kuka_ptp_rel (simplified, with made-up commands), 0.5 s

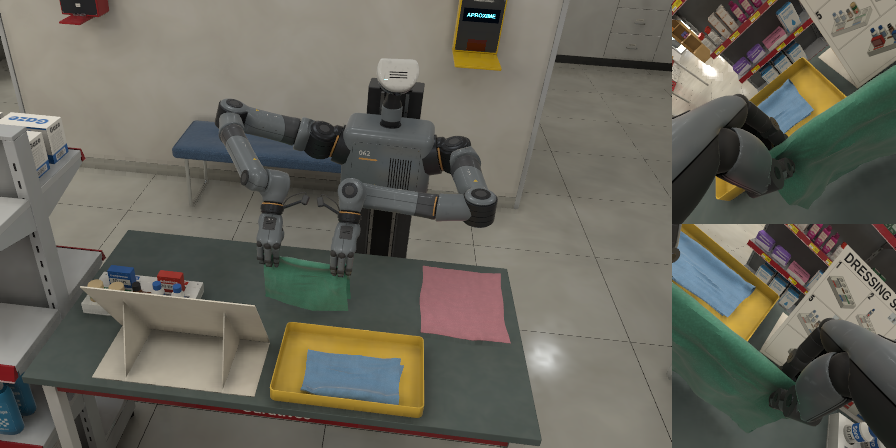R joints 76 101 -76 118 -100 51 -140, 519 -262 167, 0 0 -100, 100 6 0, 0, tips 17 35 123, 24 49 124, 6 49 125, -13 48 120. L joints 82 34 -75 116 51 -94 100, 510 -82 165, -2 -1 -100, -100 -4 2, 0, tips 17 -45 120, 24 -58 124, 6 -56 124, -13 -52 121. Torso joints 594. Base. Camera 1846 94 1200, -83 -12 -55, -17 98 4

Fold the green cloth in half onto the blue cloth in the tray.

R: PTP_REL {A1 3.19, A2 -8.62, A3 0.30, A4 -0.96, A5 -4.31, A6 5.16, A7 7.58}
L: PTP_REL {A1 -3.20, A2 8.23, A3 1.70, A4 4.87, A5 -0.41, A6 1.63, A7 -3.03}
SET_torso({t1 -1.3})
